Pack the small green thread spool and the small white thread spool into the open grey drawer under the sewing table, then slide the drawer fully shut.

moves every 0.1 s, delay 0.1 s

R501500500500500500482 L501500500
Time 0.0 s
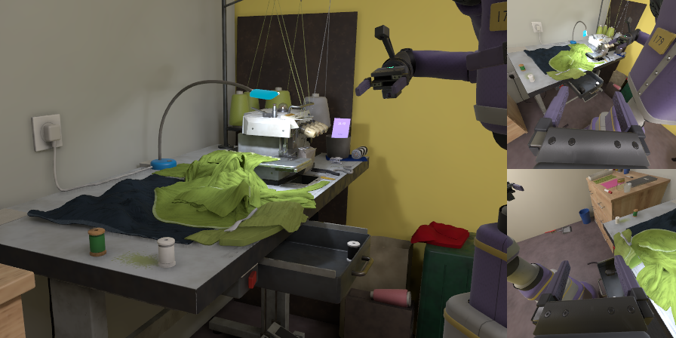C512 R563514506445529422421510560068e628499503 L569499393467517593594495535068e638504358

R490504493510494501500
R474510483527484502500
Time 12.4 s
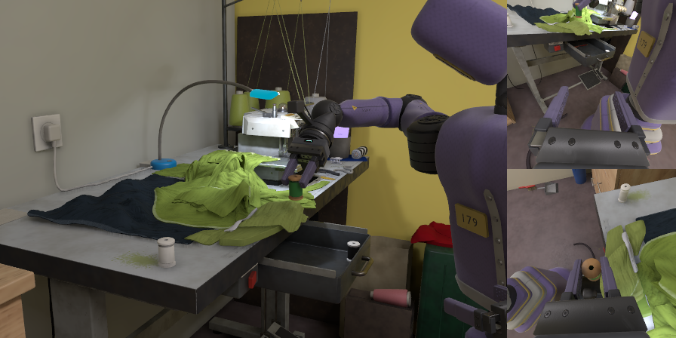C512 R521555473460560431413499549026e589528528 L569572393467517593594495535068e638578360

R542507528501500499500
R534518530
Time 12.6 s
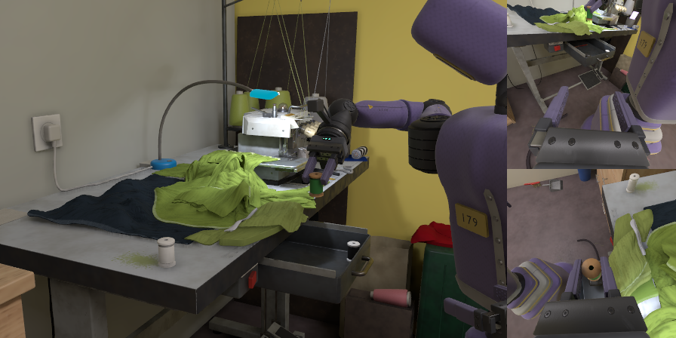C512 R531555478461560430413500548026e601531525 L569572393467517593594495535068e638578360

R522532524501500499500
R511544515
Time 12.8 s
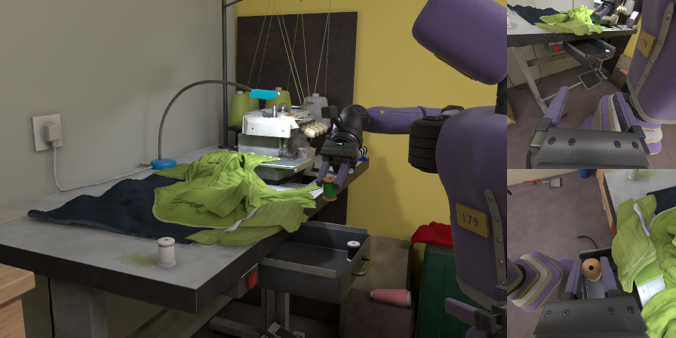C512 R537561485461560431413500549026e610534521 L569572393467517593594495535068e638578360

R504551508501501499500
R500552503
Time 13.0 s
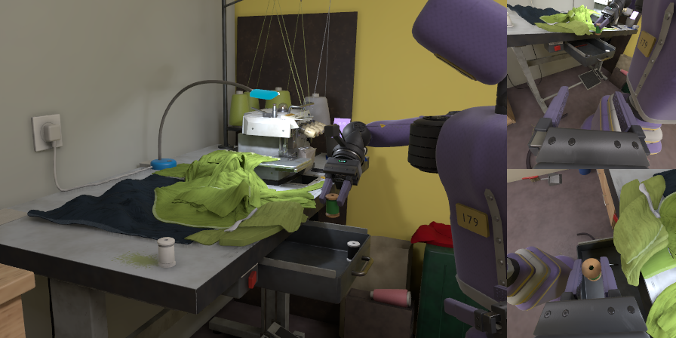C512 R539571487461560430413500549026e613536520 L569572393467517593594495535068e638578360

R498550502e484503508
R497548501e478497511
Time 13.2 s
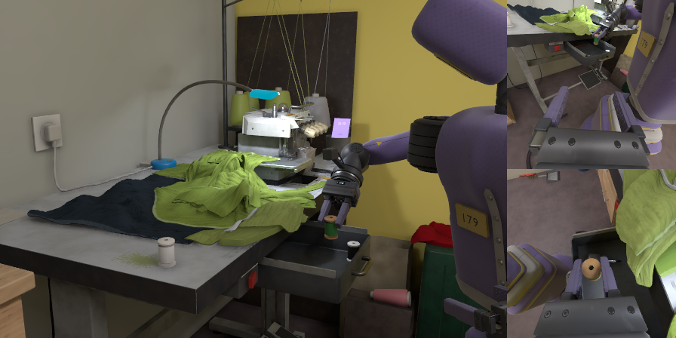C512 R538583487461560431413500549026e612540521 L569572393467517593594495535068e638578360

R498541501e478500510
R499531501
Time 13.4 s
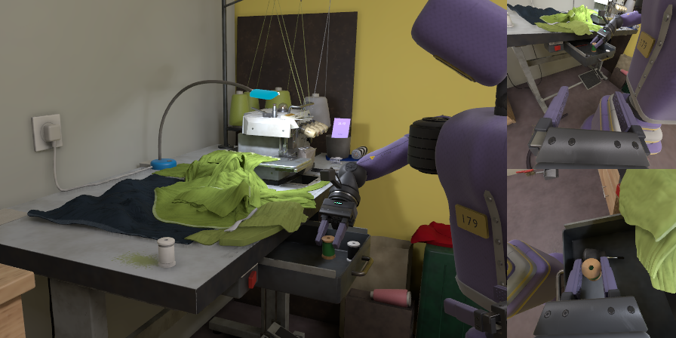C512 R537594487461561431413501549026e607539523 L569572393466517593594495535068e638578360

R500521501
R501513501
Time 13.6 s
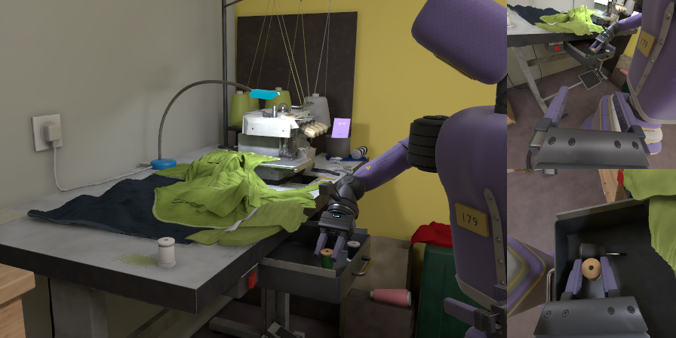C512 R537600488461561431413500549026e603541524 L569572393467517593594495535068e638577360

R501506501
hold
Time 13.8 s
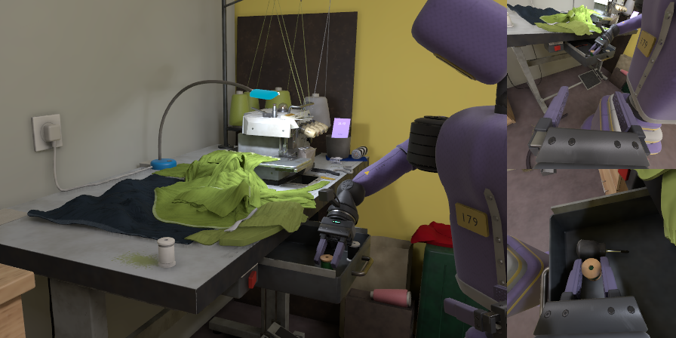C512 R537602488461561431413500549026e602543525 L569572393467517593594495535068e638578360

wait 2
R500500500500500500524
hold
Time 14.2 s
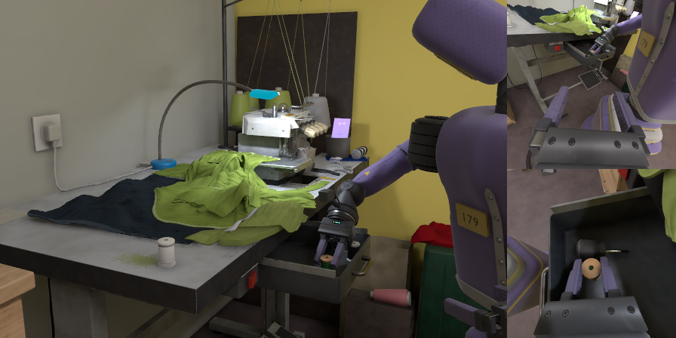C512 R537602488461561431413500549026e602543525 L569572393467517593594495535068e638578360

hold
hold
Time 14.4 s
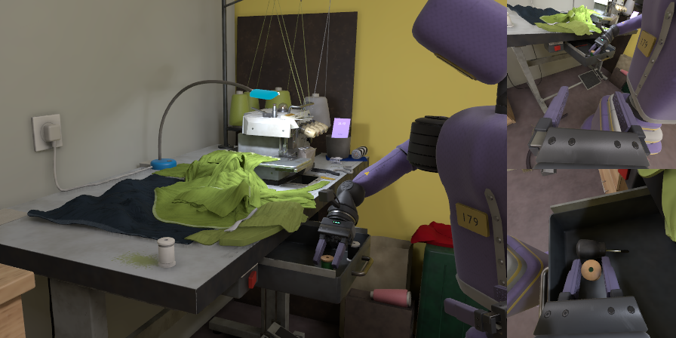C512 R537603488461561431413500549038e602543525 L569572393467517593594495535068e638578360

hold
hold
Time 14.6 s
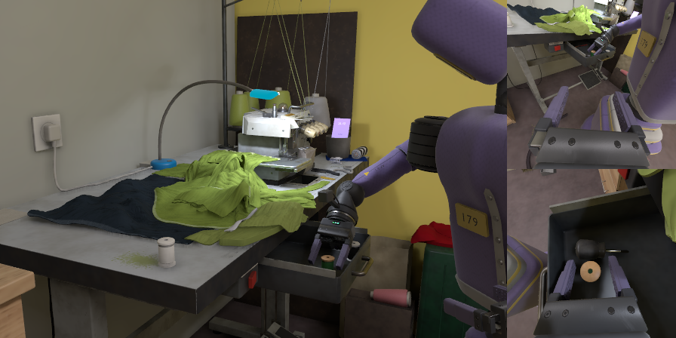C512 R537603488461561431413500549050e602543525 L569572393467517593594495535068e638578360

R502492500
R503479500
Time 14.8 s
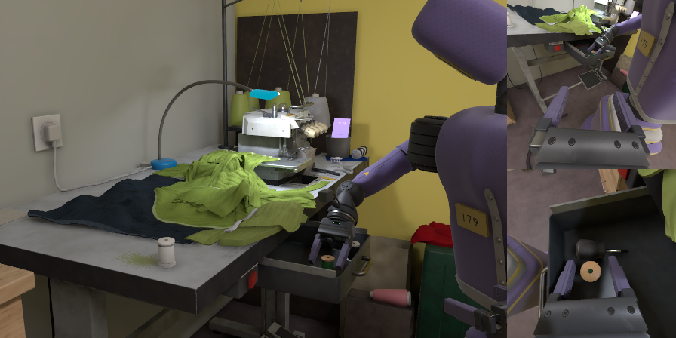C512 R537602488461561431413500549050e602543525 L569572393467517593594495535068e638578360

R503465500
R504454501
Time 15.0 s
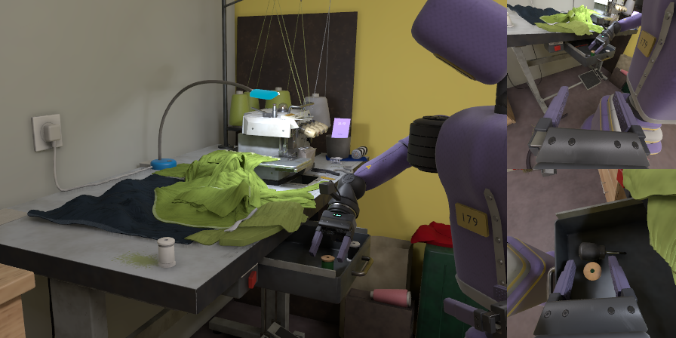C512 R537596488461561431413500550050e604540524 L569572393467517593594495535068e638578360

R504449501
R504447500
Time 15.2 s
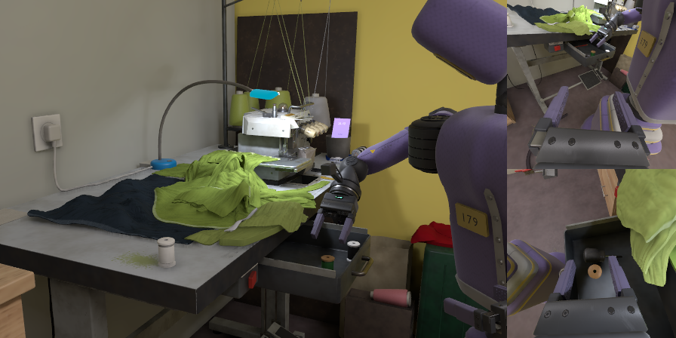C512 R538586489461562432413500550050e607535523 L569572393467517593594495535068e638578360

R501447499
R496447497e504488496
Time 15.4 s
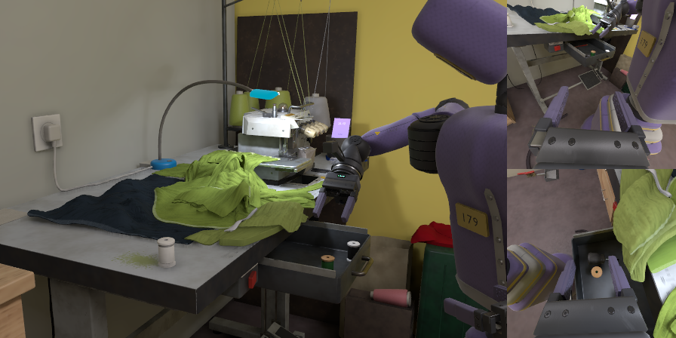C512 R539574489461562432413500550050e610530521 L569572393467517593594495535068e638578360

R486453491
R473464485499499501500
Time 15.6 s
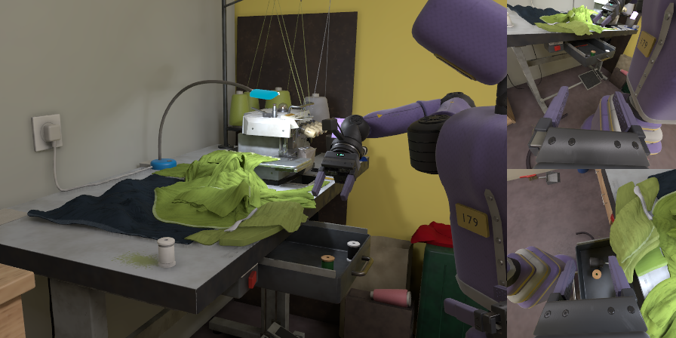C512 R537563488461562432413500550050e611526520 L569572393467517593594495535068e638578360

R462477479498498501500
R458488474498498501500
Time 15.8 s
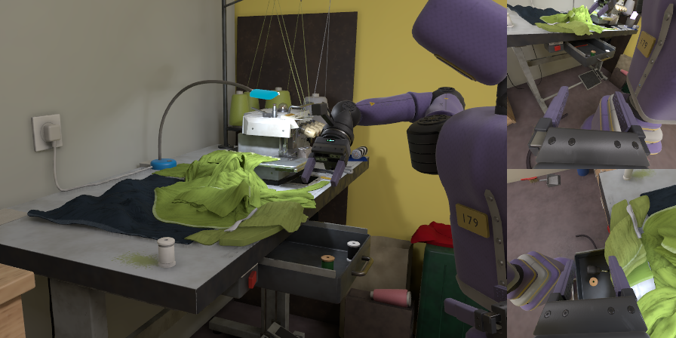C512 R530557484462562431413500549050e606524522 L569572393466517593594495535068e638578360

R458496470499501501500
R459499469500506500500
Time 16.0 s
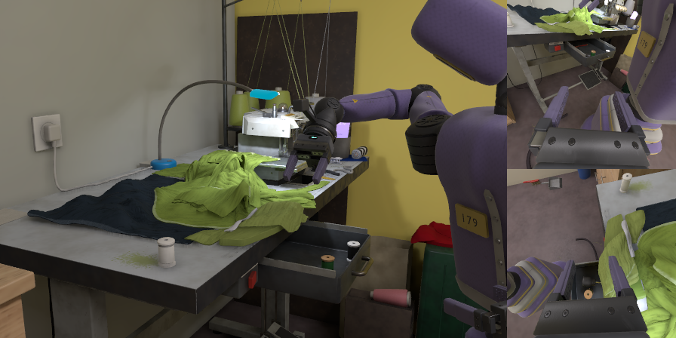C512 R520555478463562431412501548050e595523526 L569572393466517593594495535068e638578360

R462500469501511499500
R467501471502515498500
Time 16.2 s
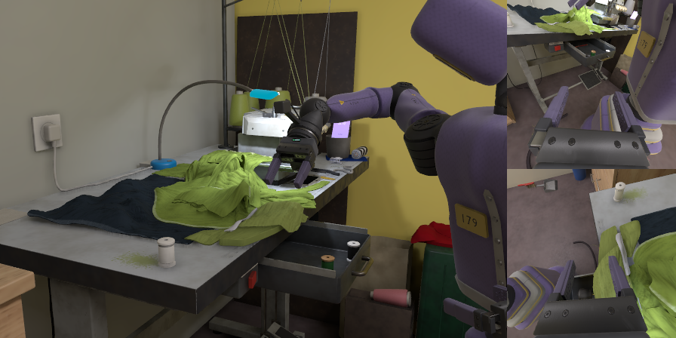C512 R511555471460563433415501552050e584521527 L569572393466517593594495535068e638578360

R470502473503517497500e458497493
R473502472503516497500e454516493
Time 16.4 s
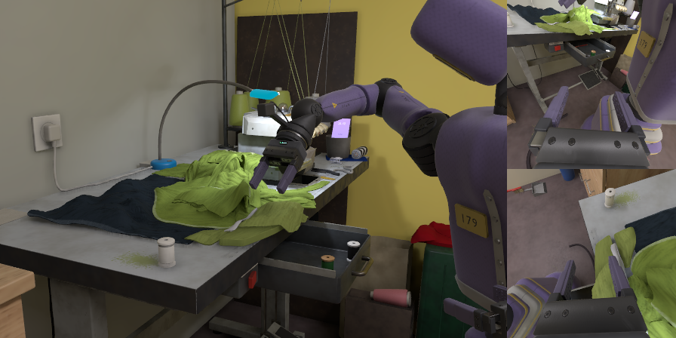C512 R504556465454566440421502562050e574519525 L569572393466517593594495535068e638578360

R475501476501516498500e450554494
R477500484500516499500e454578486
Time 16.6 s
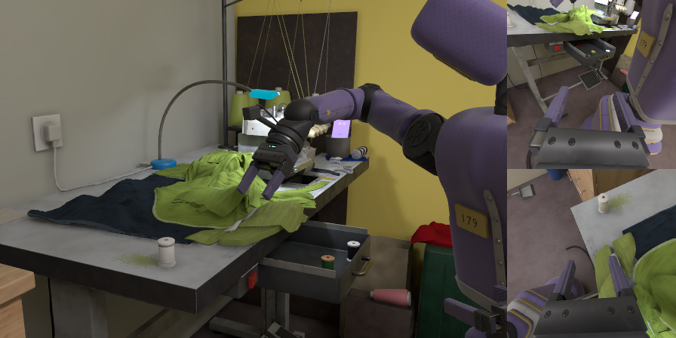C512 R498557459450569447429502570050e564522524 L569572393466517593594495535068e638578360

R479499486501514500500e457567474
R482501485502513499500e461545467
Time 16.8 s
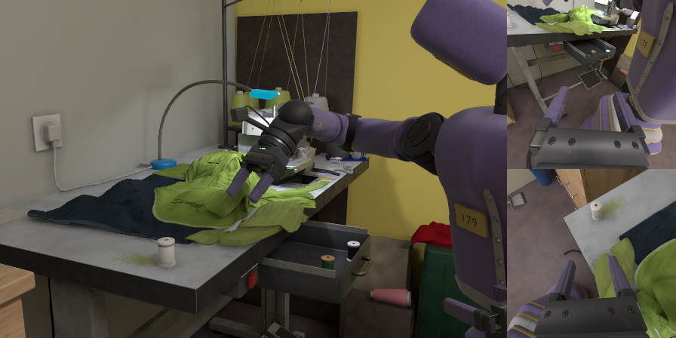C512 R493557456445569453437503578050e555538521 L569572393466517593594495535068e638578360

R479502479502515498500e460529460
R474502475503517497500e460518454
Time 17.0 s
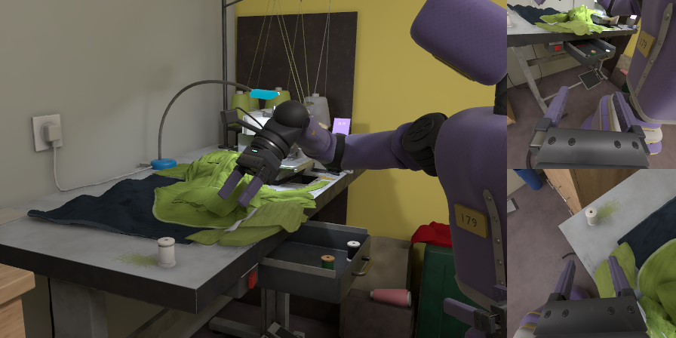C512 R489558452442571459445503583050e546548515 L569572393466517593594495535068e638578360

R473501473503517497500e464507452
R475501475503517497500e471500455
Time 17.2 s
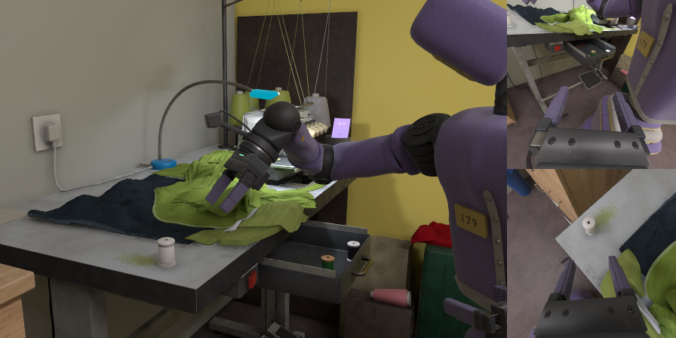C512 R482559446440573468456502590050e538552505 L569572393466517593594495535068e638578360

R481501480503514498500
R487500485502510499500
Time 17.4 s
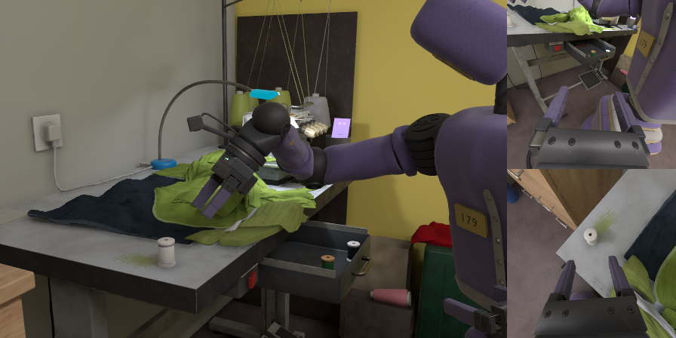C512 R477559441439576477467501594050e532552495 L569572393466517593594495535068e638578360

R494499492501505500500
R499499498
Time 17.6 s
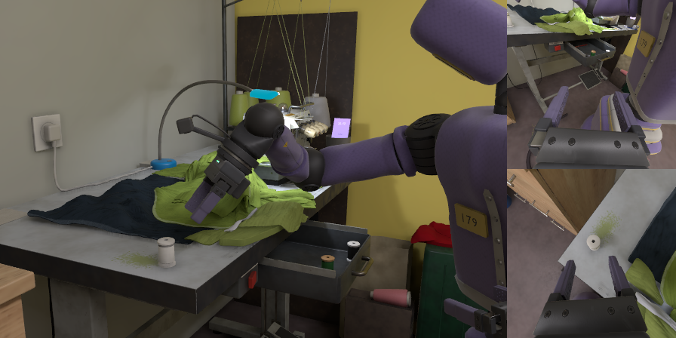C512 R475559438438576482473500596050e529552489 L569572393466517593594495535068e639577360

hold
hold
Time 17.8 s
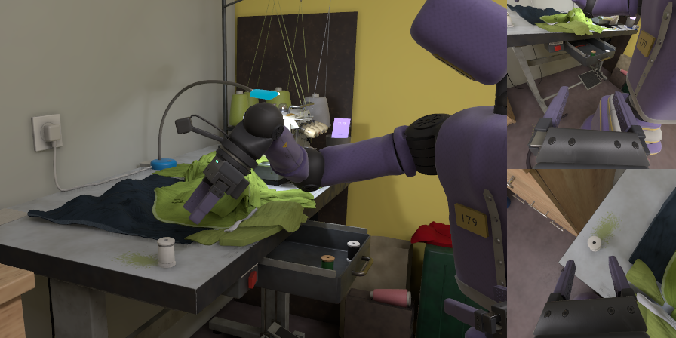C512 R475559438438576483473500596050e528551488 L569572393467517593594495535068e639577360

hold
hold
R501499501
hold
R501499501
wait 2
R493509500
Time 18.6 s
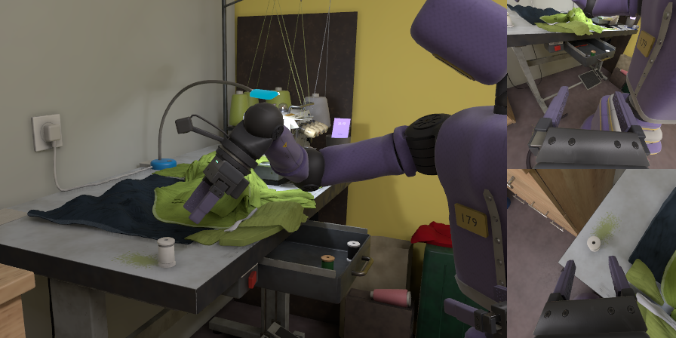C512 R474559438438576483473500596050e528551488 L569572393467517593594495535068e639578360

R484520499
R480524498
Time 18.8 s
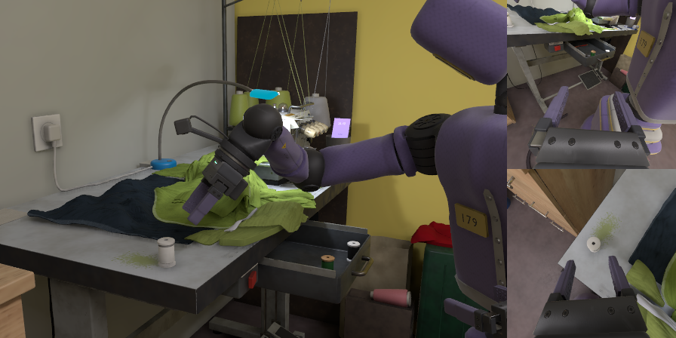C512 R473561438438576483473500596050e528552488 L569572393467517593594495535068e639577360

R481524498
R485520499
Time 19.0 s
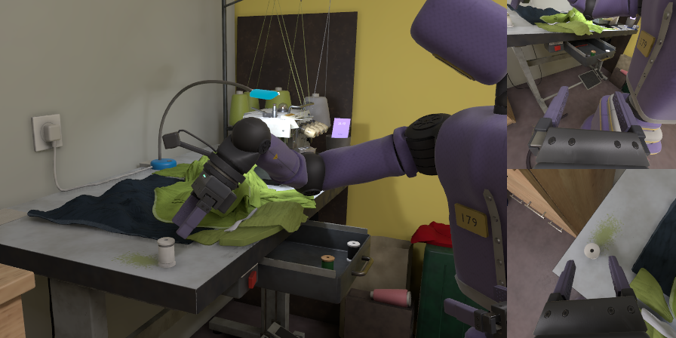C512 R468567438438576483473500596050e528554487 L569572393467517593594495535068e639578360

R490513499
R495506499
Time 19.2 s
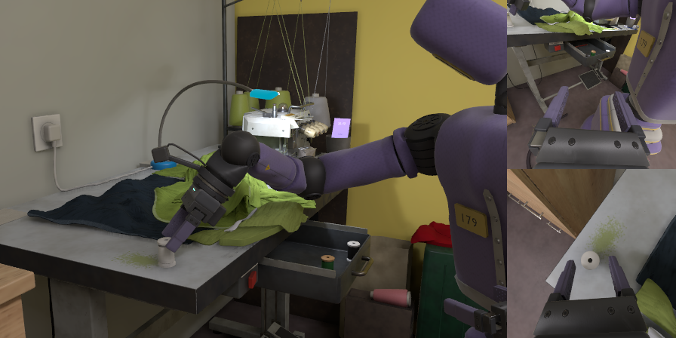C512 R465572437438577483473500596050e528555485 L569572393467517593594495535068e639577360

hold
hold
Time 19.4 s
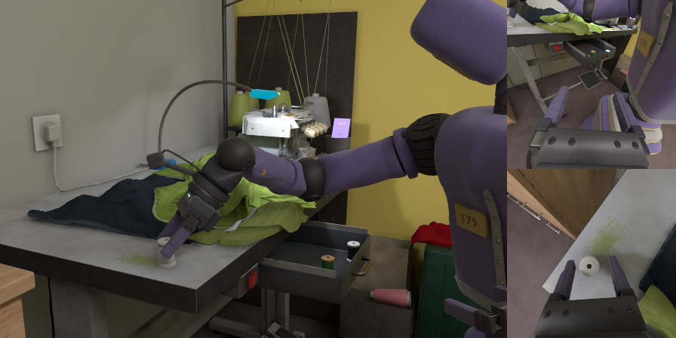C512 R463573437438576483473500596050e528556485 L569572393467517593594495535068e639577360

R501499501
R501499501500500500460
R501499501500500500460
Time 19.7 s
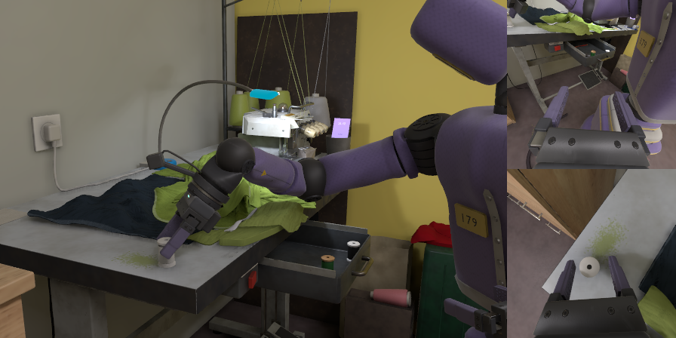C512 R463573437438576483473500596050e528556485 L569572393467517593594495535068e639577360

R501499500500500500460
R501499500500500500460
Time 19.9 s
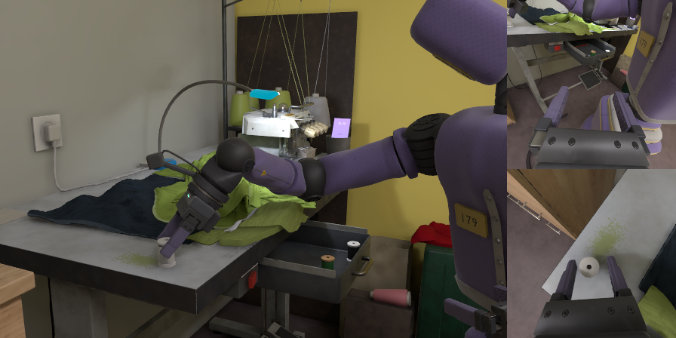C512 R463573437438576483473500596039e528556485 L569572393467517593594495535068e639578360

R501499500500500500468
hold
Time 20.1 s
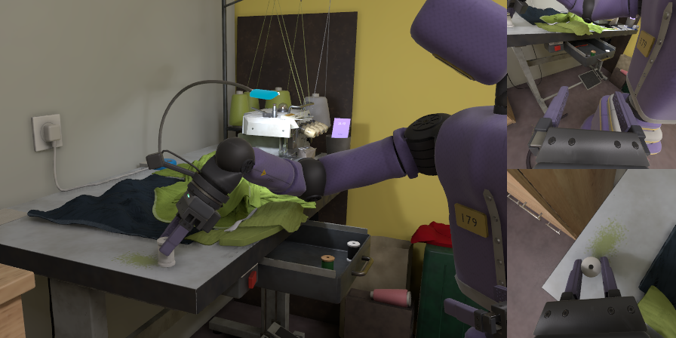C512 R463573437438576483473500596026e528556485 L569572393467517593594495535068e639578360

R502498501
R505489502
R507479502
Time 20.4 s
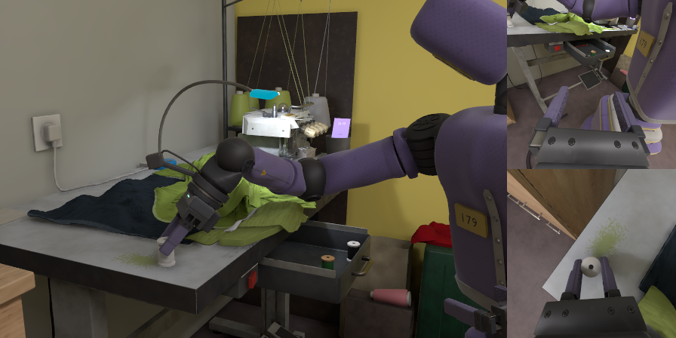C512 R463573437438576483473500596026e528555485 L569572393467517593594495535068e639578360

R507476502
R506480502
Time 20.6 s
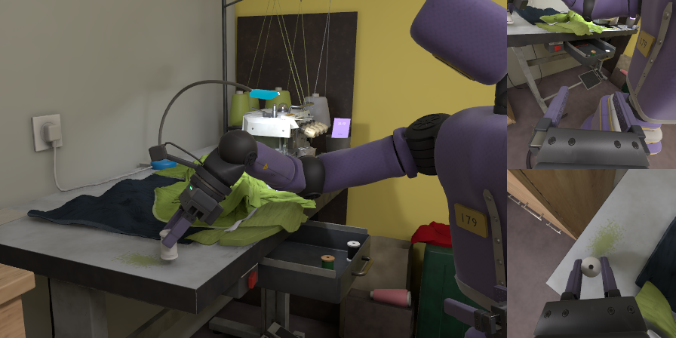C512 R464569437438576483473500596026e528554485 L569572393467517593594495535068e639578360

R504488502
hold
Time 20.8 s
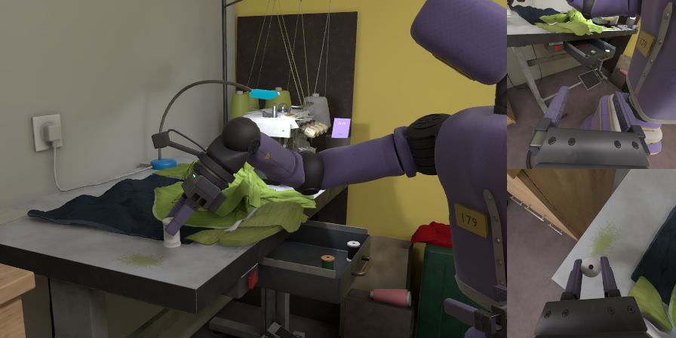C512 R466564438438576483473500596026e527552485 L569572393467517593594495535068e639577360

hold
hold
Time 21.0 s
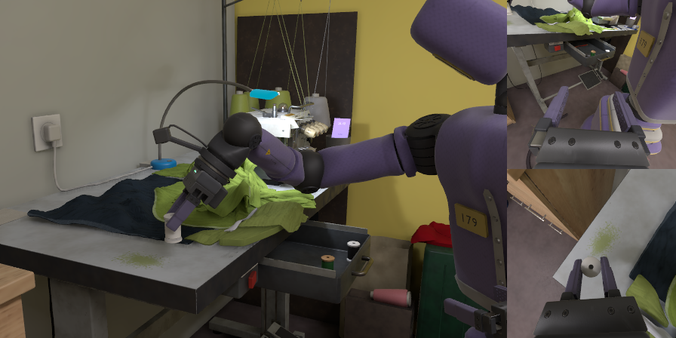C512 R466563438438576483473500596026e527552485 L569572393467517593594495535068e639578360

hold
Re500507493
Re500511490
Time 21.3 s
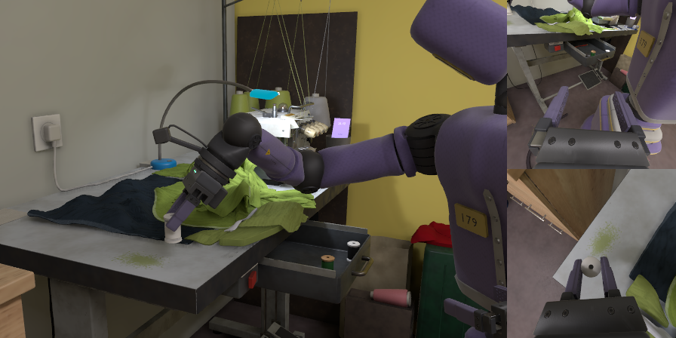C512 R466563438438576483473500596026e527552485 L569572393467517593594495535068e639578360

R507499504500499500500
R518497511500497500500
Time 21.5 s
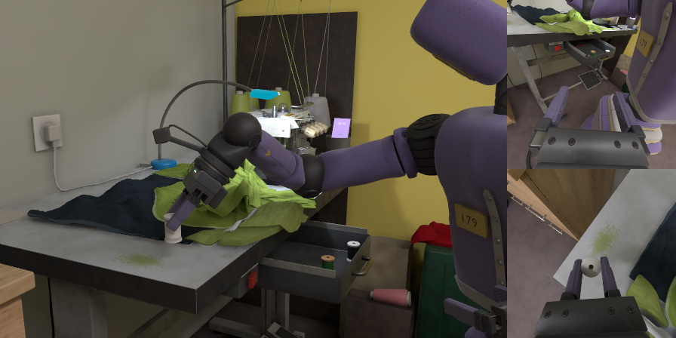C512 R466563438438576482473500596026e527554484 L569572393467517593594495535068e639578360

R530495519499494500500
R539494524499492500500e518506534
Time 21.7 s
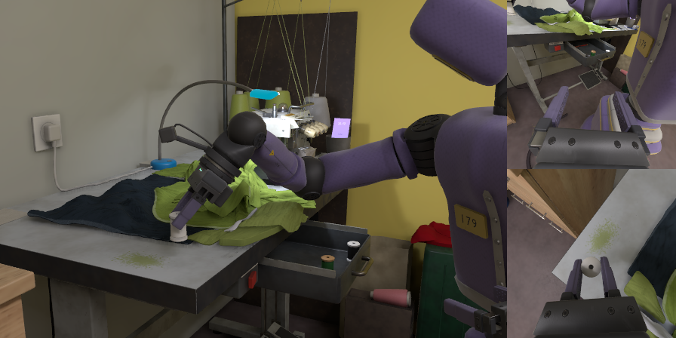C512 R469563440438576481471500596026e529555487 L569572393467517593594495535068e638578360

R544494527500490500500e523503538
R545494529500490499500
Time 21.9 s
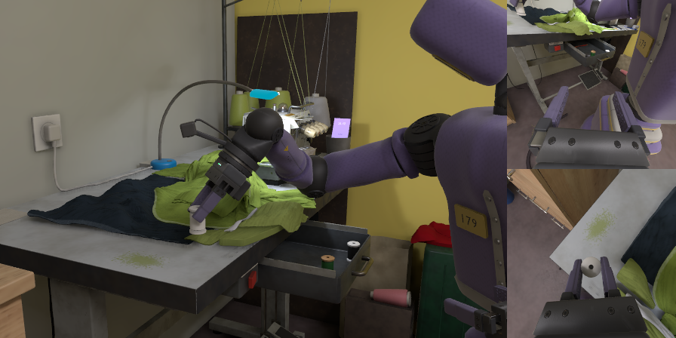C512 R478561445439575477465501594026e533556495 L569572393467517593594495535068e639578360

R544494528500490499500
R541495526501491499500e533489537
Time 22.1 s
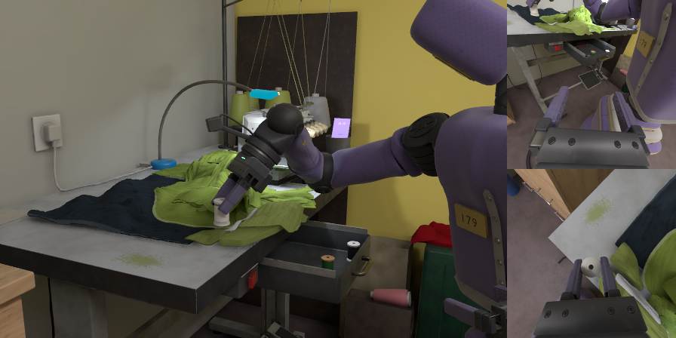C512 R487560451440575472458500591026e539556505 L569572393467517593594495535068e638578360

R539496524501491499500e534495528
R537495522500491499500e532508518
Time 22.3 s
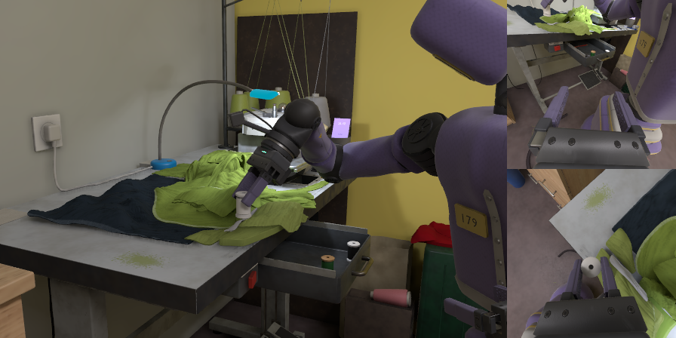C512 R496559457442575468452500588026e547553513 L569572393467517593594495535068e638578360

R537495522500492499500e526523506
R539496526500492499500e524531498
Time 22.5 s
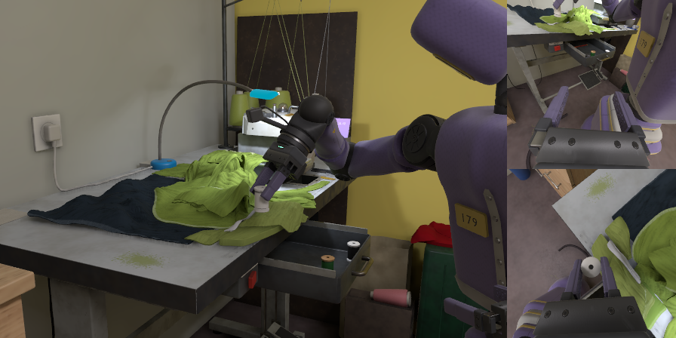C512 R504557462444575464446500584026e554555518 L569572393467517593594495535068e638578360

R541497530500490500500e529527498
R542498533501490499500e533519502
